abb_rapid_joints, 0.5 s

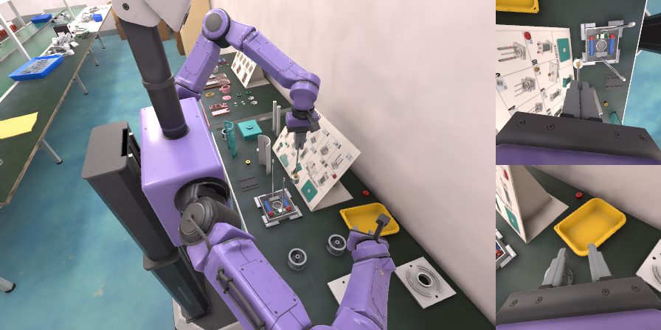R joints 122 76 28 115 124 16 -55, 509 -259 109, 51 58 -64, 75 -66 0, 34. L joints 141 16 51 106 115 77 -67, 430 38 272, -1 0 -100, -96 28 0, 6. Torso joints 727. Base. Camera 82 -530 812, 19 70 -69, 94 -33 -7
T_ROB_R: MoveAbsJ [122.3,76.3,28.4,114.7,123.5,16.2,-55.0], vmax, fine, tool0;
T_ROB_R: g_MoveTo 34.3;
T_ROB_L: MoveAbsJ [141.2,16.0,51.2,105.9,115.4,76.7,-66.8], vmax, fine, tool0;
T_ROB_L: g_MoveTo 5.5;
Set_torso [727.0];
Set_base [0.0,0.0,0.0];

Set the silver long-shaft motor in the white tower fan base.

T_ROB_R: MoveAbsJ [122.4,76.4,28.4,114.7,123.5,16.5,-55.1], vmax, fine, tool0;
T_ROB_L: MoveAbsJ [144.1,10.6,55.0,118.8,119.0,64.4,-35.0], vmax, fine, tool0;
T_ROB_L: g_MoveTo 0.0;
Set_torso [726.1];
